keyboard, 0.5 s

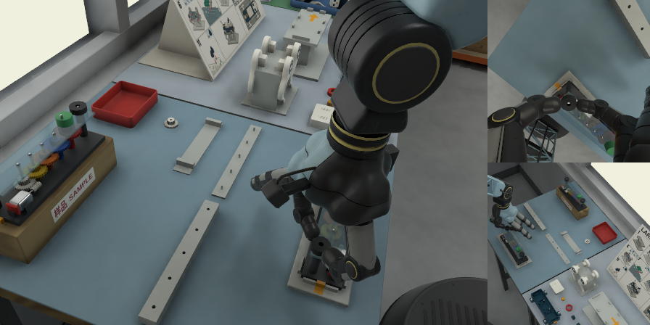R 134 434 334, 0 100 0, -42 0 91, 23, tips 0 -24 158, 30 124 157, 0 22 160, -30 124 157. Camera 502, 5 66 75, 100 -8 0

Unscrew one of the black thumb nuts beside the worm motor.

> q4 x18 thumb 0 2 -3 index 0 -7 6 middle 0 -10 -5 ring 0 -7 6
